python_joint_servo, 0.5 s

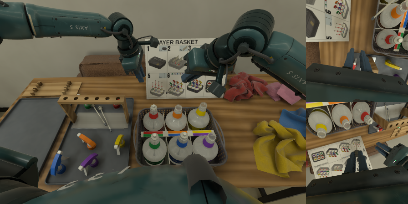R joints 74 26 -64 109 -114 82 -126, 479 8 1093, 36 42 -83, -43 87 25, 9. L joints 105 42 -113 92 -79 61 -36, 540 184 1014, 18 -19 -97, -98 -15 -15, 17. Torso joints 451. Base. Head 15 48. Camera 105 20 1377, 65 17 -74, 26 -97 0
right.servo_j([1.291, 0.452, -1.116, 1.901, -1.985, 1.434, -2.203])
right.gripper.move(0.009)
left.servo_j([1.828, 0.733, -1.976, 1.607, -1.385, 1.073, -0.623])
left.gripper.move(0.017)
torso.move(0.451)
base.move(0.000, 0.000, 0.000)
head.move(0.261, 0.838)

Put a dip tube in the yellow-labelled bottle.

right.servo_j([1.494, 0.376, -1.150, 1.626, -1.714, 1.751, -2.328])
right.gripper.move(0.006)
left.servo_j([1.820, 0.660, -2.092, 1.478, -1.456, 1.215, -0.032])
